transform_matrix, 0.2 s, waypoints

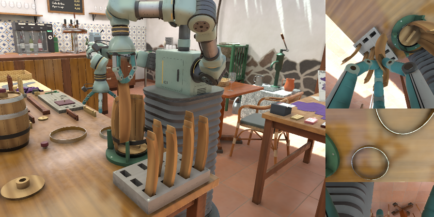R 391 -231 150, -1 0 -100, -50 -87 0, 142, tips 0 -108 127, 96 55 129, -95 55 129. L 507 182 380, 1 12 -99, -13 -98 -12, 4, tips 0 14 147, 6 -6 144, -5 -6 145. Base. Camera 966 925 545, -63 -72 -30, -76 65 3
right matrix: 0.866 -0.500 -0.006 0.391 -0.500 -0.866 0.001 -0.231 -0.006 0.002 -1.000 0.150; gripper: 0.142; thumb: 0.000 -0.108 0.127; index: 0.096 0.055 0.129; middle: -0.095 0.055 0.129
left matrix: 0.991 -0.130 0.011 0.507 -0.130 -0.984 0.117 0.182 -0.004 -0.118 -0.993 0.380; gripper: 0.004; thumb: 0.000 0.014 0.147; index: 0.006 -0.006 0.144; middle: -0.005 -0.006 0.145
base: 0.000 0.000 0.000

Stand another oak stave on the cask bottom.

right matrix: 0.866 -0.501 0.004 0.391 -0.501 -0.865 0.005 -0.231 0.001 -0.006 -1.000 0.150; gripper: 0.141; thumb: 0.000 -0.109 0.127; middle: -0.096 0.055 0.128
left matrix: 0.664 -0.744 0.080 0.494 -0.748 -0.659 0.078 0.125 -0.005 -0.112 -0.994 0.380; gripper: 0.013; thumb: 0.000 -0.010 0.133; index: -0.013 0.008 0.128; middle: 0.016 0.009 0.127
base: 0.000 0.000 0.001
